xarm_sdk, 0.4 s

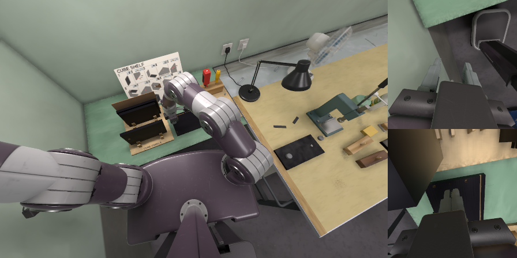R 451 42 880, 1 0 -100, 98 21 1, 5. L 124 435 1124, -1 0 -100, -26 -96 0, 45. Base. Camera 1 -9 1713, 41 -8 -91, -18 -98 0
right.set_servo_cartesian([451.0, 42.0, 880.0, 179.6, 0.0, 102.2])
right.set_gripper_position(42)
left.set_servo_cartesian([123.8, 434.7, 1124.2, -179.9, 0.4, -15.3])
left.set_gripper_position(411)
base.move(0.0, 0.0, 0.0)

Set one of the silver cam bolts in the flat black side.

right.set_servo_cartesian([446.3, 43.7, 858.1, 179.7, 0.1, 101.7])
right.set_gripper_position(3)
left.set_servo_cartesian([123.6, 434.8, 1124.1, -179.9, 0.4, -15.3])
base.move(0.0, -0.1, 0.0)
